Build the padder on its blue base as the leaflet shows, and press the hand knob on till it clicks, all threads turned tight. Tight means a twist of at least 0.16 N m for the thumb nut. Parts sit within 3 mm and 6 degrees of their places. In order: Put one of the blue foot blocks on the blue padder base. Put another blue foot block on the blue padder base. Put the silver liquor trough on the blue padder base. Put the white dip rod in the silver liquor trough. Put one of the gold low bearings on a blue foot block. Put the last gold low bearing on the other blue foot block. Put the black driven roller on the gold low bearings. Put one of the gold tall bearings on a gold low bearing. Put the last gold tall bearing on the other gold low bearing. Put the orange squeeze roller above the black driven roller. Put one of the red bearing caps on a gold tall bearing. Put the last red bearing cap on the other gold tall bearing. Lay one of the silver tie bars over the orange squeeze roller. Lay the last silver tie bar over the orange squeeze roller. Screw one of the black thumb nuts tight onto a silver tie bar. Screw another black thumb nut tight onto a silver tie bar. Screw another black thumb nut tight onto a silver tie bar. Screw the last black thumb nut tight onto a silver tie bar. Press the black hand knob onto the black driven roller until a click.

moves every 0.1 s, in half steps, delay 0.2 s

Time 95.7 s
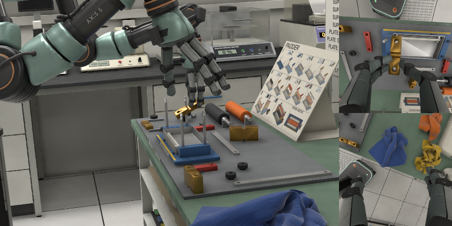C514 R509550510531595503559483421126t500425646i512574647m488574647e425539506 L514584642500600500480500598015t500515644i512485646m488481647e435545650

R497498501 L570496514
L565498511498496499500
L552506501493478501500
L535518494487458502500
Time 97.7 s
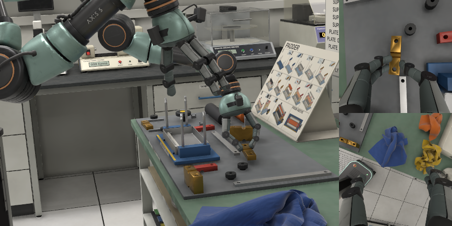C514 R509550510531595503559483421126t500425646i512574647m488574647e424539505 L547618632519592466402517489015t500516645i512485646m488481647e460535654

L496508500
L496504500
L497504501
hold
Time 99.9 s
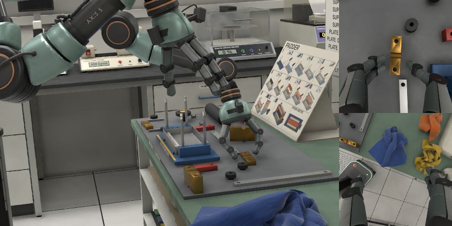C514 R509550510531595503559483421126t500425646i512574647m488574647e424539505 L547621632520592466402517489043t500533645i512473646m488472647e463534654

L494432510t500497500
L493412508t500495500
L491400509502498501500
L488402514507496504500
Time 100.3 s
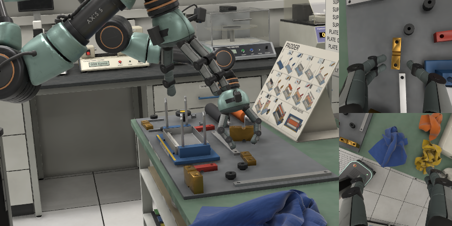C514 R509550510531595503559483421126t500425646i512574647m488574647e424539505 L546611633520592467402517489043t500533646i512473646m488472647e458536656

L478416527513492510500
L465438542522488514500
L455466555528484520500
L452488561530482524500
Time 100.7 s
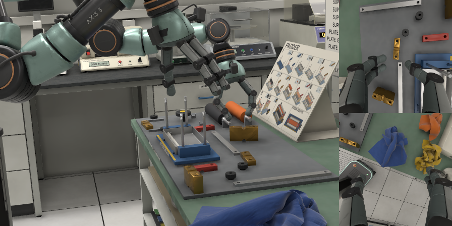C514 R509550510531595503559483421126t500425646i512574647m488574647e424539505 L542593638517595474402514486040t500529646i512473646m488472647e453539658

L457504556529484523500
L463514546524486518500
L474514529514490512500
L488506514506496506500
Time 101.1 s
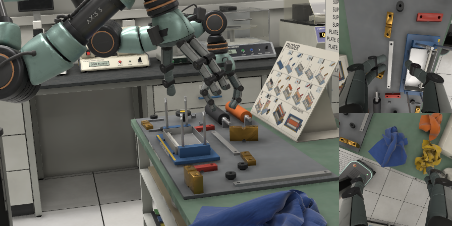C514 R509550510531595503559483421126t500425646i512574647m488574647e424539505 L533591650504600495403503476040t500529646i512473646m488472647e451539659

hold
hold
B500500499
B504502489
B511505472
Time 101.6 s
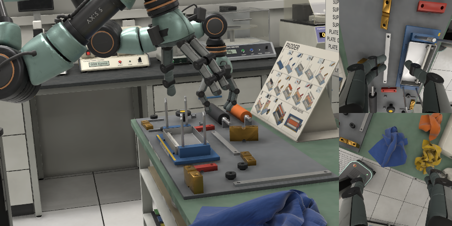C514 R509550510531595503559483421126t500425646i512574647m488574647e424539505 L531592653500600500404500473040t500529646i512473646m488472647e451539659

B517507456
B520508450
B518507456
B511504473
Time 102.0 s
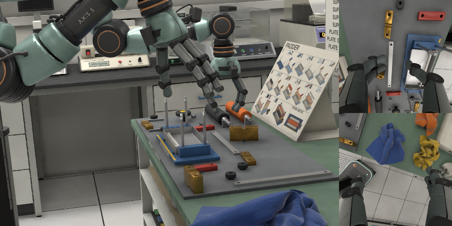C514 R506550504532595501553483417126t500425646i512574647m488574647e422539505 L538592644501600500402500480040t500529646i512473646m488472647e460539656

hold
hold
hold
L496498503500500500500
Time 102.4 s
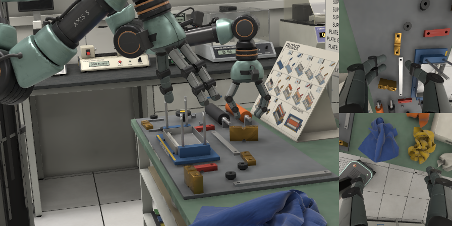C514 R505551495531595498545484412126t500425646i512574647m488574647e419539504 L549593632500600500401500489040t500529646i512473646m488472647e470540652

L504502500
hold
hold
hold
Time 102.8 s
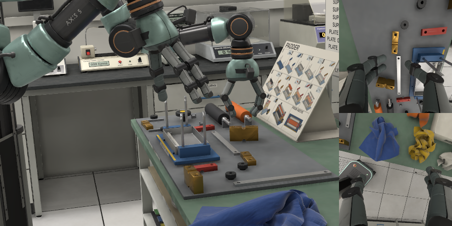C514 R503550496532595498546483413126t500425646i512574647m488574647e419539504 L547592633500600500401500489040t500529646i512473646m488472647e470539652

hold
hold
L497522501
L503550499
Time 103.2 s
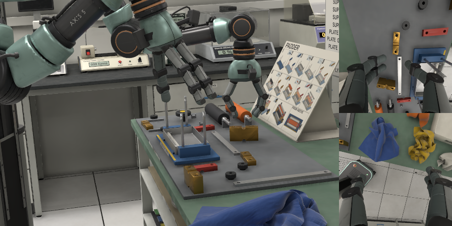C514 R503550495531595498546483413126t500425646i512574647m488574647e419539504 L547592633500600500401500489040t500529646i512473646m488472647e470539652

L503574499500502500500
L503584499
L498584499
L498578499
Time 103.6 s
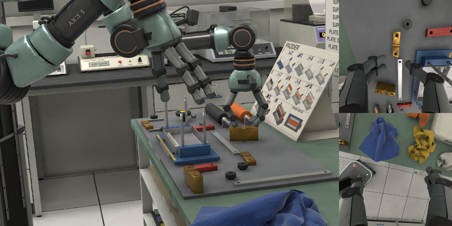C514 R503550495531595498546483413126t500425646i512574647m488574647e419539504 L548602633500600500401500489040t500529646i512473646m488472647e470539650

L497562501
L499542502
L499524502
L497512501
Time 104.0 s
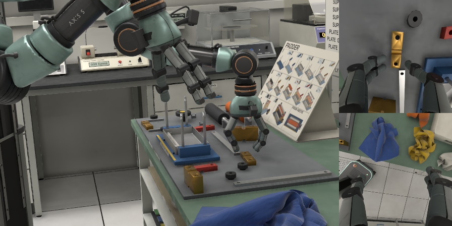C514 R503550495531595498546483413126t500425646i512574647m488574647e419539504 L548618632500600500401500489040t500529646i512473646m488472647e473538648

hold
L497500501
Lt500500499
hold
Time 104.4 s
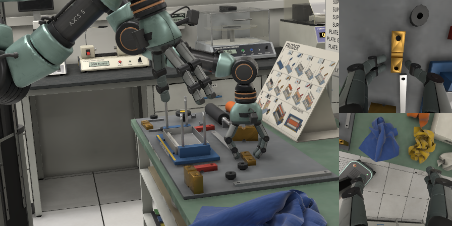C514 R503550495531595498546483413126t500425646i512574647m488574647e419539504 L548622632500600500401500490040t500529646i512473646m488472647e474538647

hold
hold
L500498500
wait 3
L498498499t500496500i500504500m500505500
hold
Lt500496500
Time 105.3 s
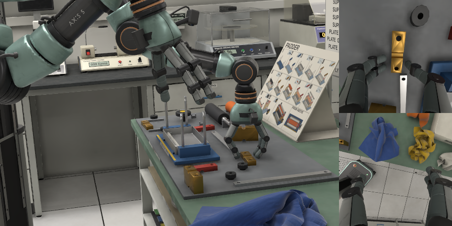C514 R503550495531595498546483413126t500425646i512574647m488574647e419539504 L548622632500600500401500489040t500529645i512473646m488473647e474537647

L497498501t500496500i500504500m500505500
Lt500496500i500504500m500505500
Lt500496500i500504500m500505500
Lt500496500i500504500m500505500
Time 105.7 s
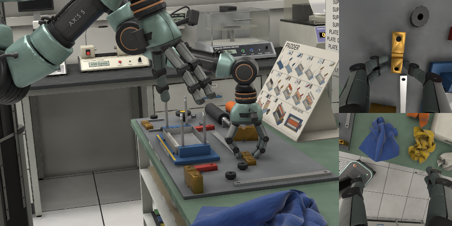C514 R503550495531595498546483413126t500425646i512574647m488574647e419539504 L548622632500600500401500490029t500524645i512477646m488478647e474537647

Lt500501500i500504500m500505500
Li500504500m500505500
Li500504500m500501500
Li500504500
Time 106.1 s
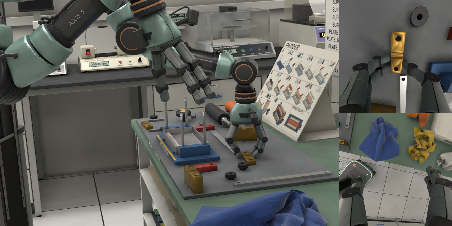C514 R503550495531595498546483413126t500425646i512574647m488574647e419539504 L548622632500600500401500490023t500523645i512483646m488483647e474537647

Li500504500
Lt500495499i500503499m500505499
Lt500484495i500510496m500513495
Lt500475489i500518492m500520491
Lt500473487i500520490m500522490
L497484501i500521490m500522490
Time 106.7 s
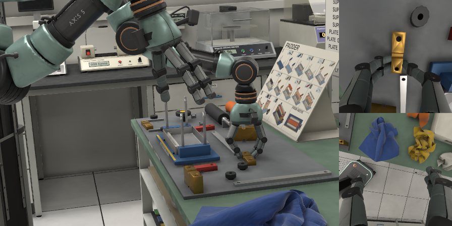C514 R503550495531595498546483413126t500425646i512574647m488574647e419539504 L548622632500600500401500489019t500521645i512485646m488485646e474537647

L497458501t500474488
L497428501500502500500
L495406502500504500500i500521491
L491396500500510500500
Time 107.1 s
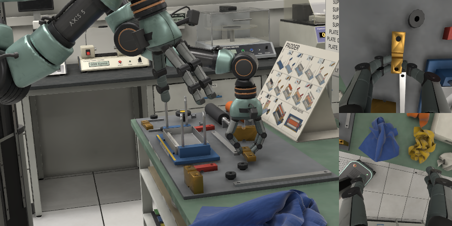C514 R503550495531595498546483413126t500425646i512574647m488574647e419539504 L548617632500600500401500490018t500520644i512486646m488486646e473538648

L483396497500518500500
L472402496499532502500
L461410496499548502500
L452428496500560500500
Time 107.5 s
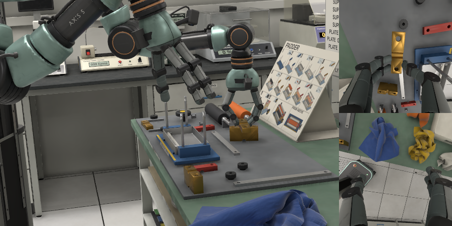C514 R503550495531595498546483413126t500425646i512574647m488574647e419539504 L546596632501600500400501500018t500520644i512486646m488486646e468540651

L447456496500562500500
L444480494501564503500
L443492491501568503500
L442496493499572502500
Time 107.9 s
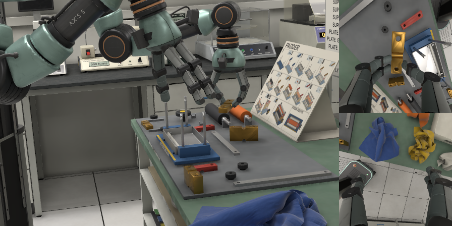C514 R503550495531595498546483413126t500425646i512574647m488574647e419539504 L536584631501600500409501541018t500520644i512486646m488486646e461543652

L441496495500574500500
L439496494500574500500
L439496494500572500500
L450500495499560502500
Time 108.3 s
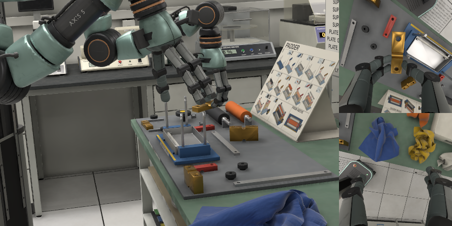C514 R503550495531595498546483413126t500425646i512574647m488574647e419539504 L524583629501600500443500582018t500520644i512486646m488486646e451545651

L461506496499546502500
L479508497500526500500
hold
L497498501502502501500
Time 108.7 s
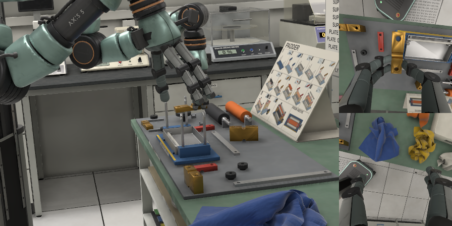C514 R503550495531595498546483413126t500425646i512574647m488574647e419539504 L514584628500600500478501598018t500520644i512486646m488486646e441546650

hold
hold
hold
hold
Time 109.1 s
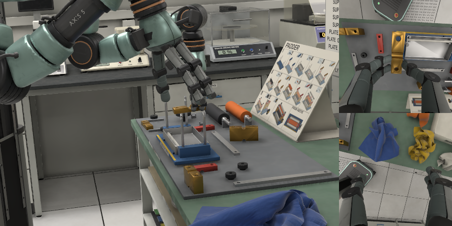C514 R503550495531595498546483413126t500425646i512574647m488574647e420539504 L514585628500600500481500598018t500520644i512486646m488486646e440546649

hold
L506500515496500503500
L509502528495500504500
L513502535495500504500
L510502531495500504500
L505502519
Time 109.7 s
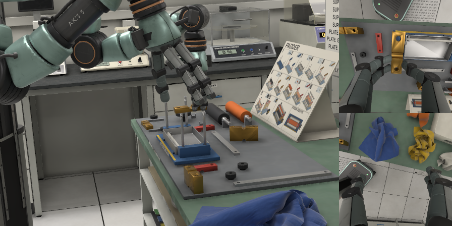C514 R503550495531595498546483413126t500425646i512574647m488574647e419539504 L515585630499600499481501598018t500520644i512486646m488486646e442546654

L499504506
L496506500
L497508498
L498508499
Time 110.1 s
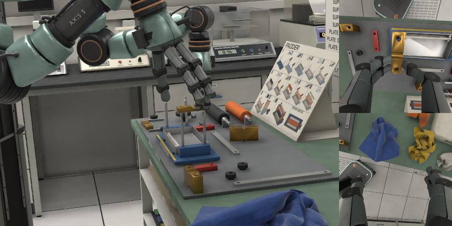C514 R503550496531595498546483413126t500425646i512574647m488574647e419539504 L517586634497600497481503598018t500520644i512486646m488486646e445545661

L499508502
L499504502
L497500501
hold
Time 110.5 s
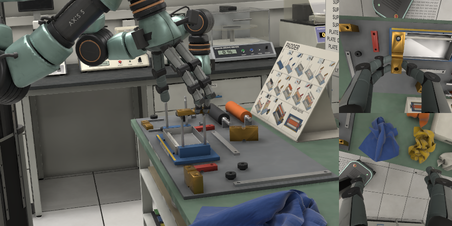C514 R503550495531595498546483413126t500425646i512574647m488574647e419539504 L517589634497600497481503598018t500520644i512486646m488486646e444545660

hold
hold
L497524501
L497552501
L497570501
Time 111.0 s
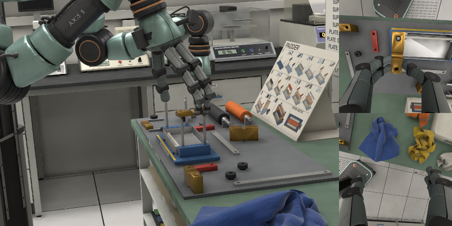C514 R503550495531595498546483413126t500425646i512574647m488574647e419539504 L517589634497600497481503598018t500520644i512486646m488486646e444545660

L497572501
L497564501
L497550501
L500534500
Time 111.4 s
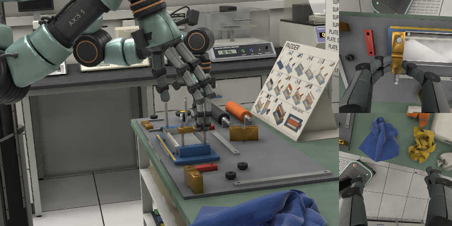C514 R503550495531595498546483413126t500425646i512574647m488574647e419539504 L516603634496600497481502598018t500520644i512486646m488486646e442546658

L500520500
L497508501
L497500501
hold
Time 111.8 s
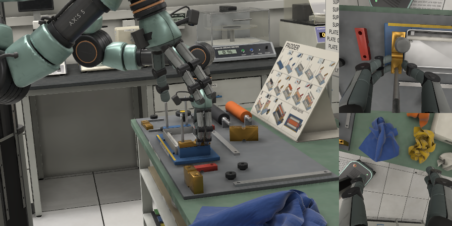C514 R503550495531595498546483413126t500425646i512574647m488574647e419539504 L516612634497600497481502598018t500520644i512486646m488486646e442546657

Li500522489
Lt500481492i500517493m500517493
Lt500493498i500506498m500506498
Lt500501500i500499500m500499500
L497498501t500502500i500498500m500498500
L497492501t500503500i500497500m500497500
L497470501t500504500i500496500m500496500
L499442502t500509500i500489500m500489500
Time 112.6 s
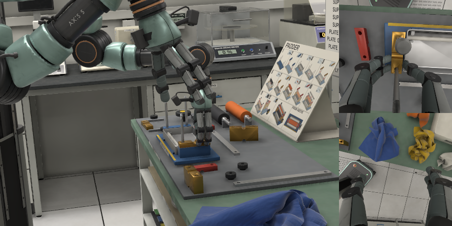C514 R503550495531595498546483413126t500425646i512574647m488574647e420539504 L516611634497600497481502598022t500523645i512483646m488484646e442546657

L499418502t500506500
L499402502t500502501
L495404504500502500500
L491418509500510500500
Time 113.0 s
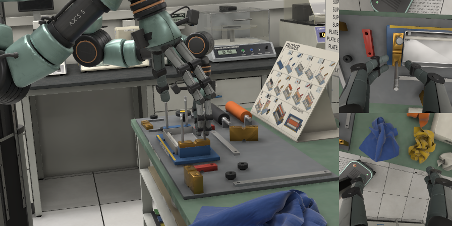C514 R503550495531595498546483413126t500425646i512574647m488574647e420539504 L516598634497600497481503598039t500530645i512474647m488474646e442545660

L479450521502530501500
L467480534502548501500
L455494544501564498500
L449498550499570497500
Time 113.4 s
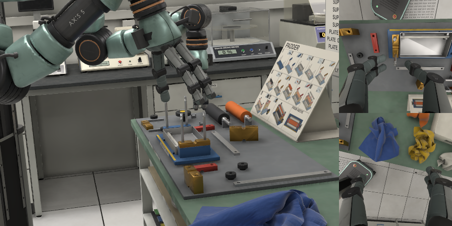C514 R503550495531595498546483413126t500425646i512574647m488574647e419539504 L515584636497600498490502600039t500529646i512472647m488472646e443545663

L447500553499576497500
L448500551501574498500
L449502550501574498500
L449502550498574499500
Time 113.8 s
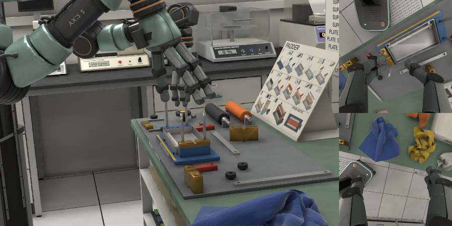C514 R503550496531595498546483413126t500425646i512574647m488574647e419539504 L503584647498600499546501589039t500529646i512472647m488472646e433537685

L448502551498576499500
L451502551499574497500
L456502542499562497500
L466500532498546499500
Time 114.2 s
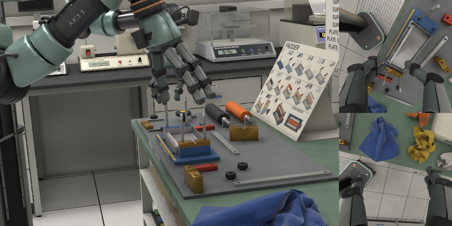C514 R503550495531595498546483413126t500425646i512574647m488574647e420539504 L494585657499600500582501557039t500529646i512472647m488472646e430525702

L482498515499524502500
L493498505500508500500
hold
L498498499500500500500
